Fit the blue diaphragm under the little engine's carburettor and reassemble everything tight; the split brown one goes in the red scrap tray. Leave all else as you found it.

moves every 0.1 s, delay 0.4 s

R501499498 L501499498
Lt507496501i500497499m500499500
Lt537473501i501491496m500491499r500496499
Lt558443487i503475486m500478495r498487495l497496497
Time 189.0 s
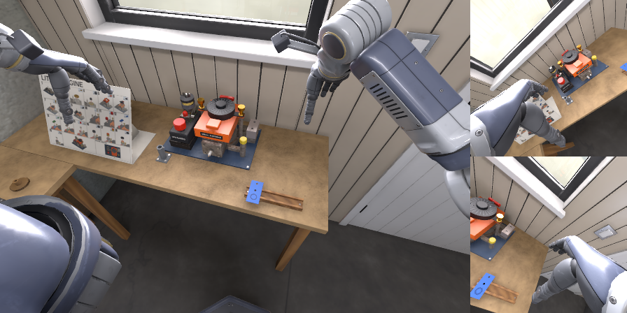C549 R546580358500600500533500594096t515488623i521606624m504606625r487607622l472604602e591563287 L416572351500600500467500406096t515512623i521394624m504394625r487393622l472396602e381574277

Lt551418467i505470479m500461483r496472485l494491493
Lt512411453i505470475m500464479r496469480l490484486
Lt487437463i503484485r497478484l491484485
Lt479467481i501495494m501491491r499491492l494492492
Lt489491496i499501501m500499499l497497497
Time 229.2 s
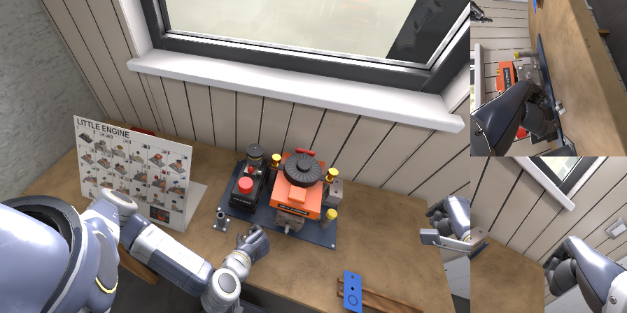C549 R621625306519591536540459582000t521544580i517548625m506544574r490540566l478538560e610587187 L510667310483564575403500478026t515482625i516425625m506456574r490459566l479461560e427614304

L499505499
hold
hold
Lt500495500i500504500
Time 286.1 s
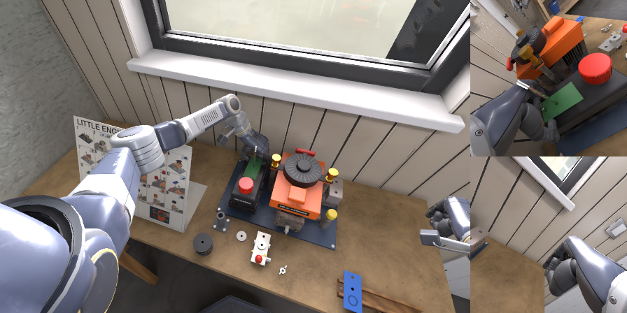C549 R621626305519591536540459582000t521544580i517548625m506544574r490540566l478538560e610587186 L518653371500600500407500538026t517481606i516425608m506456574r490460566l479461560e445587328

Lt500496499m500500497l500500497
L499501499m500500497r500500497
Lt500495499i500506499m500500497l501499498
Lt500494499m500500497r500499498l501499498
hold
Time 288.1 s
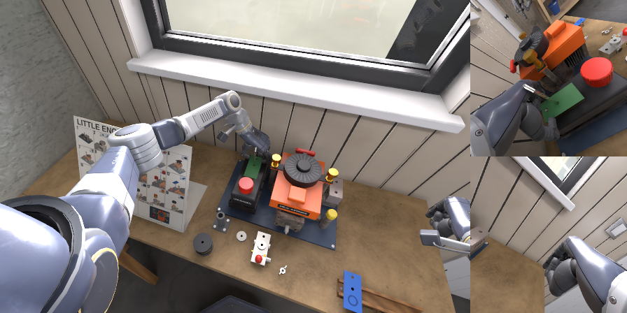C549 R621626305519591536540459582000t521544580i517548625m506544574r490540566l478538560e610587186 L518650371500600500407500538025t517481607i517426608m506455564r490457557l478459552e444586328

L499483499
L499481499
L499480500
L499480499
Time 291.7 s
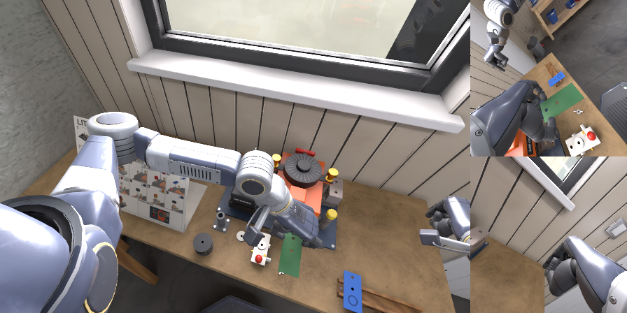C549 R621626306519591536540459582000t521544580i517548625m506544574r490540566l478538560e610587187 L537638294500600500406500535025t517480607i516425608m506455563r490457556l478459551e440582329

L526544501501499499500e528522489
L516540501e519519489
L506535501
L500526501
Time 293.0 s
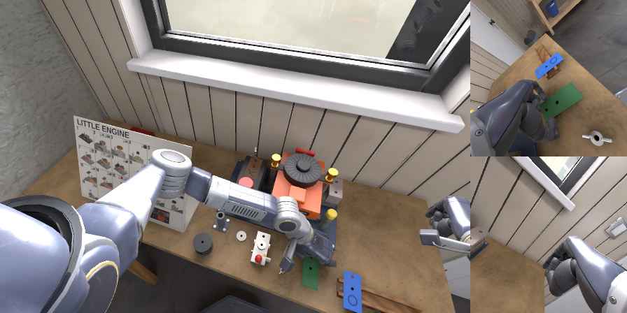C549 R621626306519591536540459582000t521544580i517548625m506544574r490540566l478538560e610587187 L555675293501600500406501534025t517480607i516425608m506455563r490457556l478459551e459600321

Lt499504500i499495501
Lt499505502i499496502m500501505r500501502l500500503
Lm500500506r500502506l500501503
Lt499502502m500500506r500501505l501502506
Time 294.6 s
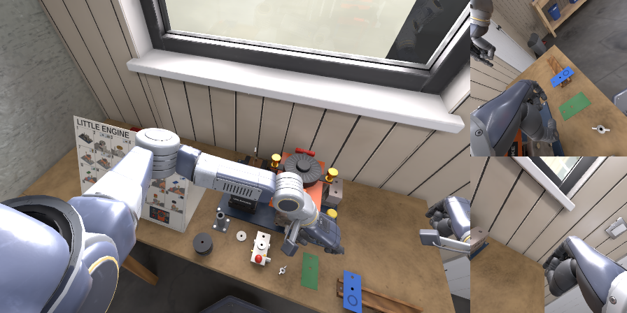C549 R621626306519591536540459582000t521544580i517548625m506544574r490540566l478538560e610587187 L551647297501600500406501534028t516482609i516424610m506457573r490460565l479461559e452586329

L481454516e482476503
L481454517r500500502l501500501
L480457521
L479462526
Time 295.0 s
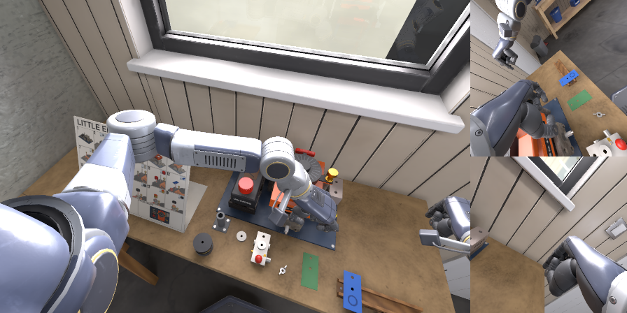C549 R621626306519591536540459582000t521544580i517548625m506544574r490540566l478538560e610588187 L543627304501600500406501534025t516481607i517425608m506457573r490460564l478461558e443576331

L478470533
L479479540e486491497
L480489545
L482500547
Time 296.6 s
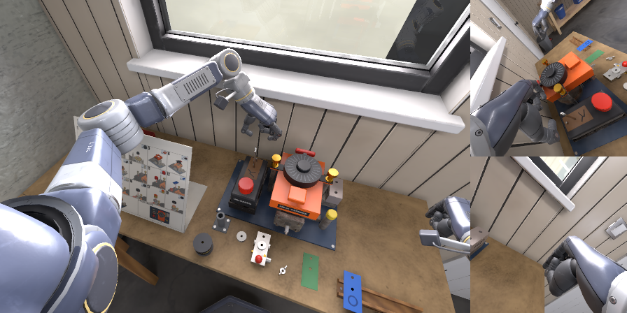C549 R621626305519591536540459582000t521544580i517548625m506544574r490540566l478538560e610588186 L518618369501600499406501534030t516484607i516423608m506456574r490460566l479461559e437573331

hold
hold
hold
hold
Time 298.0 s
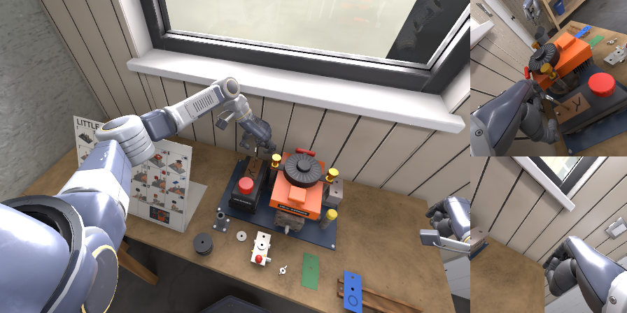C549 R621626305519591536540459582000t521544580i517548625m506544574r490540566l478538560e610587186 L518642371501600500406501534030t516484607i516423608m506456574r490460566l479461559e441584329

L499507499
L499502499500500501500
hold
hold
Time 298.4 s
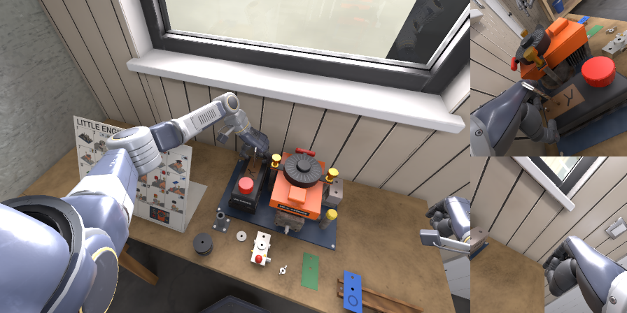C549 R621626305519591536540459582000t521544580i517548625m506544574r490540566l478538560e610587186 L518652371501600500406501534030t516484607i516423608m506456574r490460566l479461559e444588327

hold
L499501499
L499502499
L499503499
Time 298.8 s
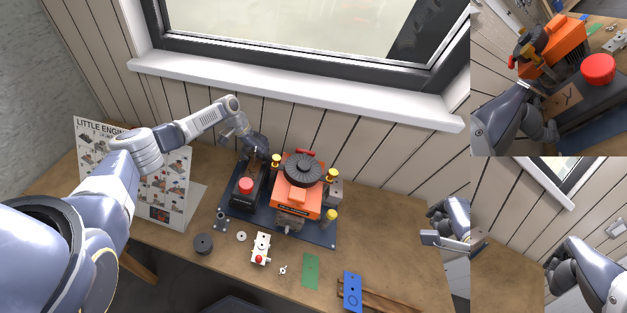C549 R621626305519591536540459582000t521544580i517548625m506544574r490540566l478538560e610587186 L518653371500600500406500534030t516484607i516423608m506456574r490460566l479461559e444588327

L499504499
Li499499500
hold
hold
Lt500495499i500505500
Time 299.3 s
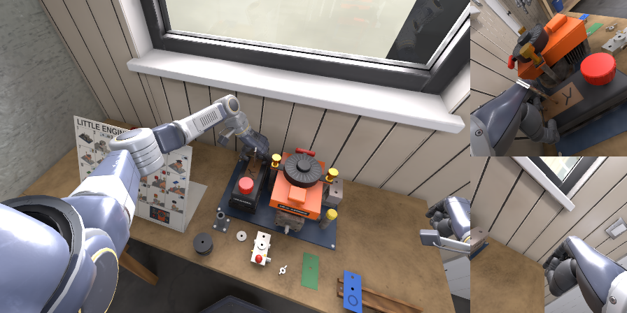C549 R621626306519591536540459582000t521544580i517548625m506544574r490540566l478538560e610587187 L518653372500600500406500534030t516484607i516423608m506457574r490460566l479461559e445589328

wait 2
Lt500499500i500500501
Lt500496500i500504500m500500499r500500499l500500499
Lt501492498i501508498m500500497r500500497l500500497
Lt501489498i502511497
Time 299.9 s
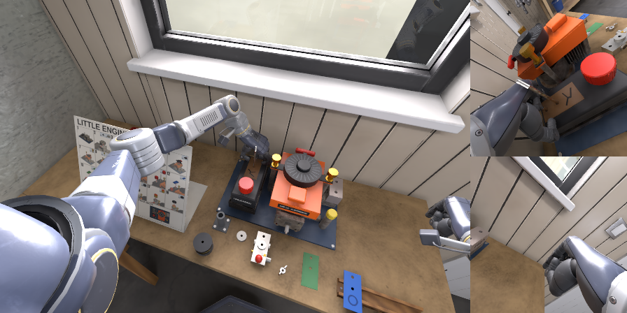C549 R621626306519591536540459582000t521544580i517548625m506544574r490540566l478538560e610587187 L518653372500600500406500534025t516481606i516425607m506457574r490460566l479461559e445589327

Lm500500497r500500497
Lt501489497m500500497r500500497l501499498
Lm500500497l501499498
Lm500500497r500500497l501499498
Lm500500497r500500497l500500498
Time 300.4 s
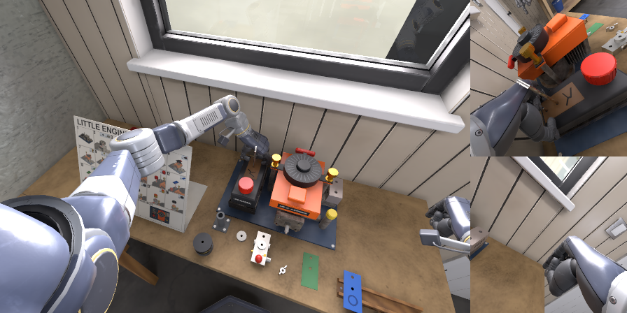C549 R621626306519591536540459582000t521544580i517548625m506544574r490540566l478538560e610587187 L518653372500600500406500534025t516481607i517425607m506457571r490460563l479461557e445589327

hold
L498502498m500500497r500499497l500500498
L498498498
L498493498
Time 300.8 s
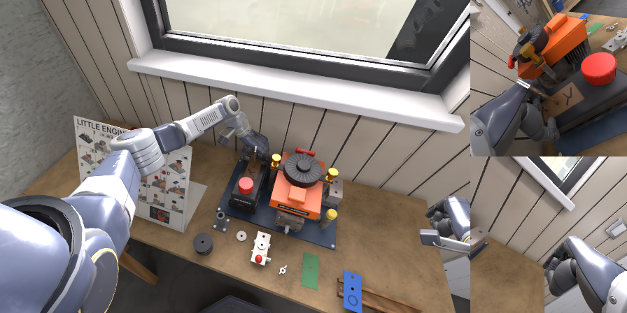C549 R621626306519591536540459582000t521544580i517548625m506544574r490540566l478538560e610587187 L518653372500600500406500534025t517481607i517425607m506456567r490460560l479460554e445589327

L498487498t500489497i501512496m500499498r500499499l500499499
L499482498
L499481499
L499480499r500499499l500499499
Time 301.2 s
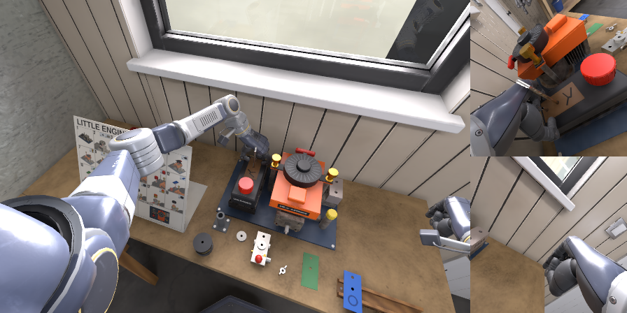C549 R621626305519591536540459582000t521544580i517548625m506544574r490540566l478538560e610587186 L518652371500600500406500534025t517480607i517425608m506456564r490459557l479460552e444588327

L499480499
L499480499
L499480499e498490503
L499480499e498489503
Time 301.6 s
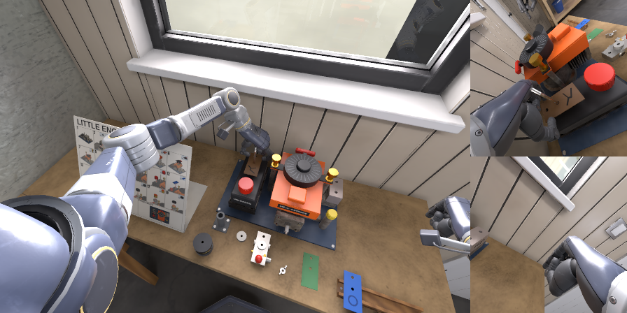C549 R621626305519591536540459582000t521544580i517548625m506544574r490540566l478538560e610587186 L517644371500600500406500534025t517481607i516425608m506455562r490458557l478459551e442586328

L499481499e499490503
L499481499e499490503
L500481499
L499480499
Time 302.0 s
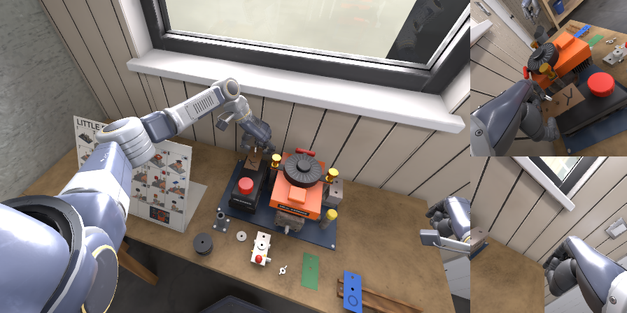C549 R621626305519591536540459582000t521544580i517548625m506544574r490540566l478538560e610587186 L517637371500600500406500534025t517481607i516425608m506455562r490458556l478458551e440583329

L499480499
L497480499
L494480498500499500500
L486478497499495501500
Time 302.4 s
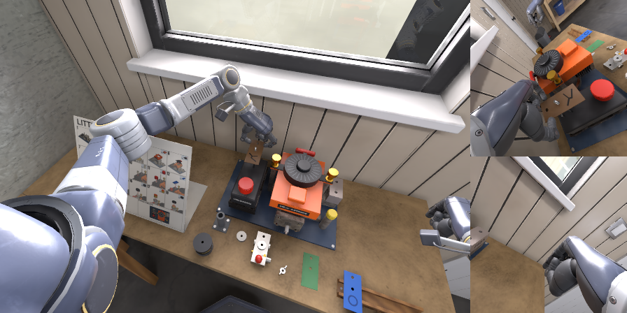C549 R621626305519591536540459582000t521544580i517548625m506544574r490540566l478538560e610587186 L517627371500600500406500534025t517481607i516425608m506455562r490458556l478458551e439577330

L473475495498490502500e472487495
L463471494498486502500
L458469493497485503500
L457469492497484503500
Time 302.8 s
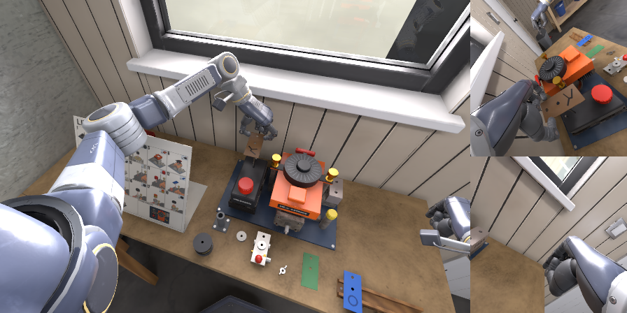C549 R621626305519591536540459582000t521544580i517548625m506544574r490540566l478538560e610587186 L515618370499600499405499531025t517481607i516425608m506455562r490458556l478458551e435574330

L457470492497484503500e465483484
L456473493496484504500
L455477492496483504500
L454482492497483504500
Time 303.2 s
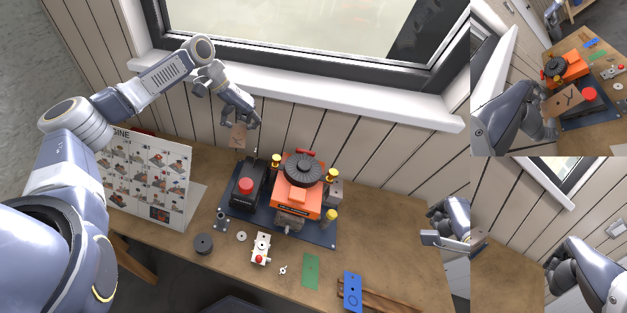C549 R621625305519591536540459582000t521544580i517548625m506544574r490540566l478538560e610587186 L498606368496600495400496509025t517481607i516425608m506455562r490458556l478458551e419568325

L454486493497483504500e471487476
L454490493497483504500
L454493492497483504500
L455496492497483504500
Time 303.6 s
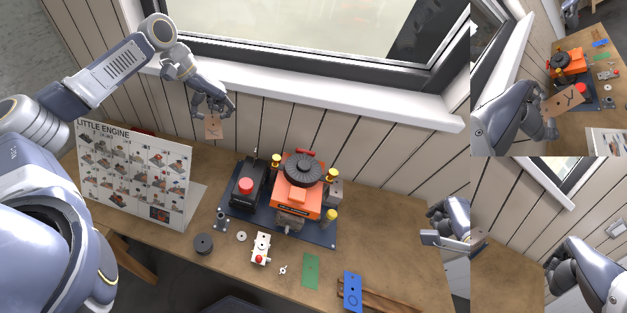C549 R621626306519591536540459582000t521544580i517548625m506544574r490540566l478538560e610587186 L480596365493599490401491487025t517481607i516425608m506455562r490458556l478458551e407563319

L455499492497483504500e480493473
L454501492497483503500e482493473
L454501492496483503500e485496475
L454501492496483504500e487496476
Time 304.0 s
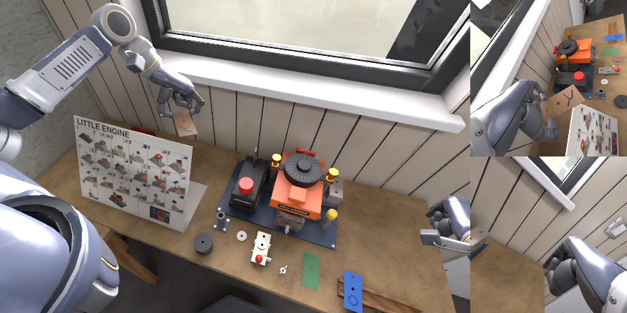C549 R621625306519591536540459582000t521544580i517548625m506544574r490540566l478538560e611587187 L460592362490598483409485462025t517481607i516425608m506455562r490458556l478458551e395559307

L454501493497483504500e488494475
L455501492497483504500
L454501492497483504500
L454501492497484504500t499489497i502512496r499499500
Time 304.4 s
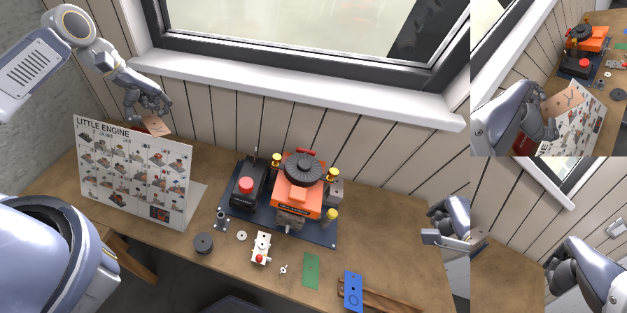C549 R621625306519591536540459582000t521544580i517548625m506544574r490540566l478538560e611587187 L438592359491596475425477438025t517481607i516425608m506455562r490458556l478458551e385556292

L454501492497484504500e494494480
L455501492497483504500e495492481
L454501492497483504500e496494483
L454501492497483504500e498494488
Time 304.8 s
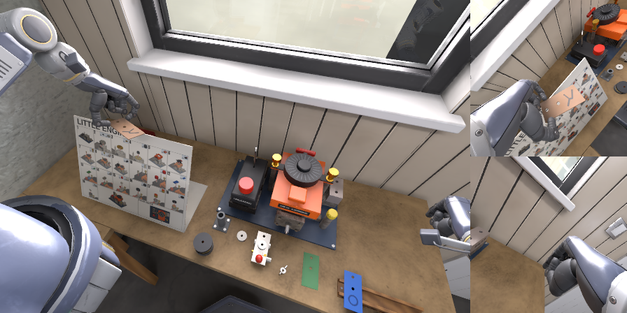C549 R621625306519591536540459582000t521544580i517548625m506544574r490540566l478538560e611587187 L418593356493595468444470423025t516481607i516425608m506455562r490458556l478458551e381555282

L454501492497483504500e498495488
L455500492497483504500e499494491
L454500492497483504500e500492493
L454502492497483505500
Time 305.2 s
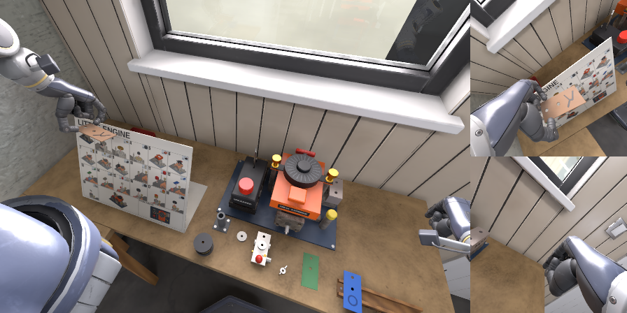C549 R621626306520591536540459582000t521544580i517548625m506544574r490540566l478538560e611587187 L398594353497593463468464413026t515481607i517425608m506455562r490457556l478458551e379552275

L455500492498483505500
L462500493498486503500
L471500494498490502500
L483500496499494502500
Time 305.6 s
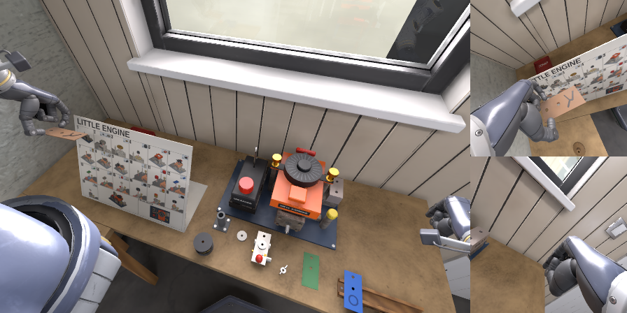C549 R621625306519591536540459582000t521544580i517548625m506544574r490540566l478538560e611587187 L377594350502591458494458409026t515481607i517425608m506455562r490457556l478458551e379550272

L493500498
hold
L501499499
hold
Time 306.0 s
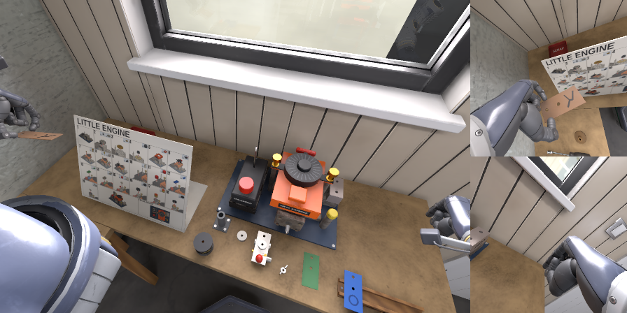C549 R621625306519591536540459582000t521544580i517548625m506544574r490540566l478538560e611587187 L364595348506590456510456411026t515481607i517425608m506455562r490457556l478458551e379549273

hold
L501499499
hold
hold
B500501499
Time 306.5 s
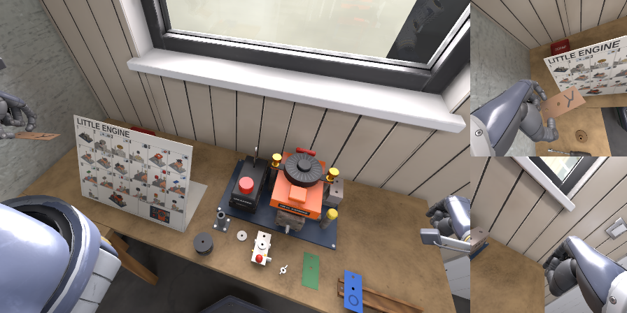C549 R621625306519591536540459582000t521544580i517548625m506544574r490540566l478538560e611587187 L364595348505590456511456411026t515481607i517425608m506455562r490457556l478458551e379549273

L501500499 B499506493
L501500499 B496516482
B494528469
B492538457
B491547448
B489554441
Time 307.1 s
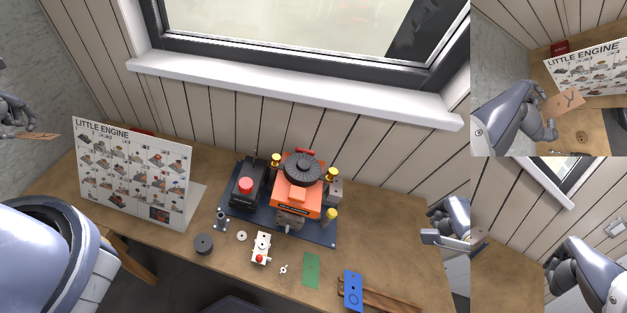C549 R621626306519591536540459582000t521544580i517548625m506544574r490540566l478538560e609587187 L364594348505590457511456411026t515481607i517425608m506455562r490457556l478458551e378549273

B489558436
Lt502489497 B489560433
B490559433
B490557436
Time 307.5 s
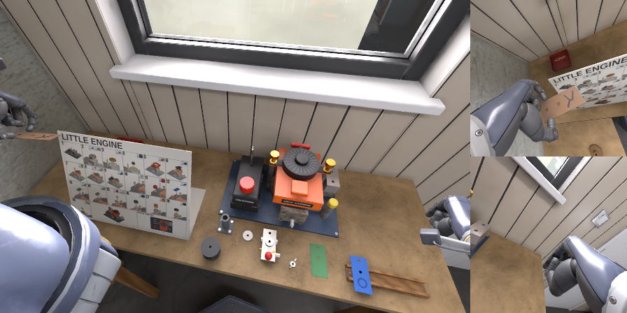C549 R621625306519591536540459582000t521544580i517548625m506544574r490540566l478538560e611587187 L364595348505590457511456411026t515481607i517425608m506455562r490457556l478458551e379550273

B491552442
B491545450
B493535460
B495525471
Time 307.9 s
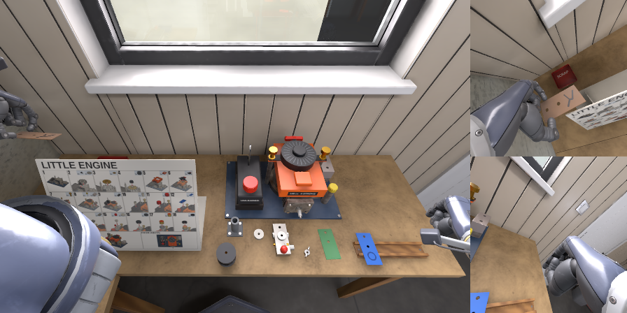C549 R621625306520591536540459582000t521544580i517548625m506544574r490540566l478538560e612587187 L365595348506590456511456411026t517481607i517426608m506455562r490457556l478458551e380550273

B497514484
hold
L502498498
hold
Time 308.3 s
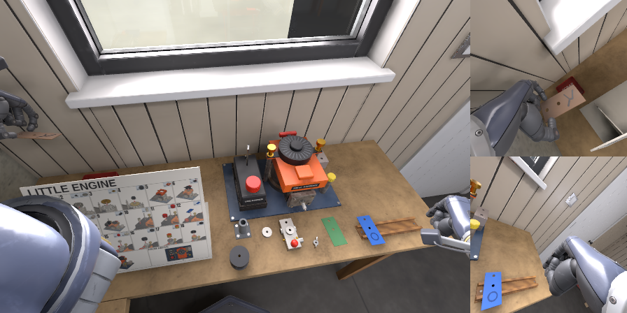C549 R622625306520591536539459582000t521544580i517548625m506544574r490540566l478538560e613587187 L365595348506590456511456411026t517481607i517426608m506455562r490457556l478458551e381549273

hold
hold
hold
hold
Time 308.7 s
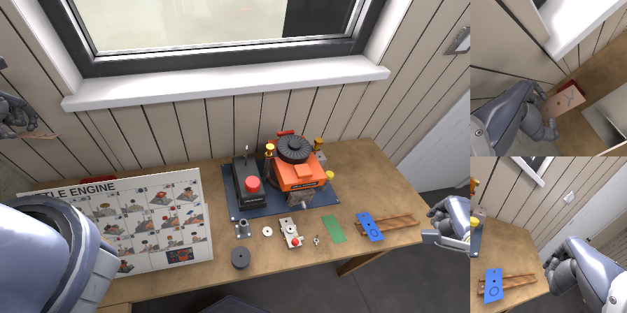C549 R621625306519591536540459582000t521544580i517548625m506544574r490540566l478538560e611587187 L364594348505590456511456411026t517481607i517426608m506455562r490457556l478458551e379549273

hold
hold
L501510498
L500524499
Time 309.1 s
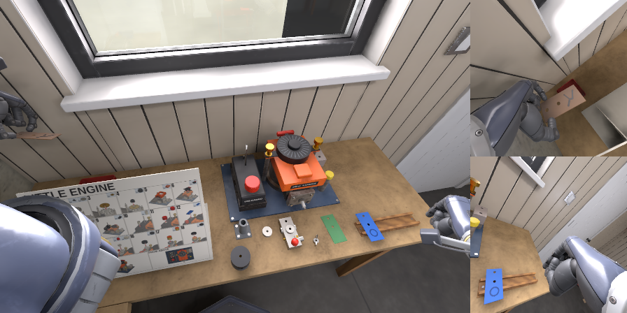C549 R621625306520591536540459582000t521544580i517548625m506544574r490540566l478538560e611587187 L364595348506590456511456411026t517481607i517426608m506455562r490457556l478458551e380549273

L499539499501500500500
L499549499e498524493
L500553498e499524495
L501554498501499501500e500526496
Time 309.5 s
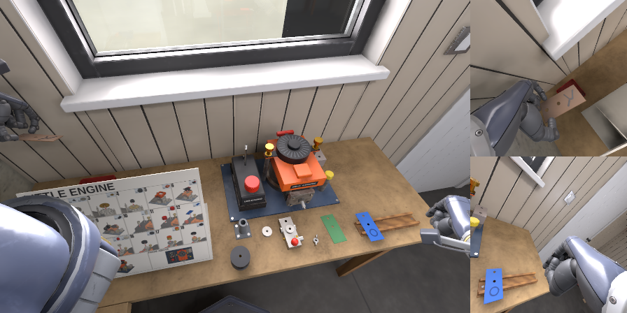C549 R621625306519591536540459582000t521544580i517548625m506544574r490540566l478538560e611587187 L364600348505590456511456411026t517481607i517426608m506455562r490457556l478458551e379552272

L501554498502499501500e501529497
L500554499e503529499
L499553499e505528500
L500550499502500500500e505526502
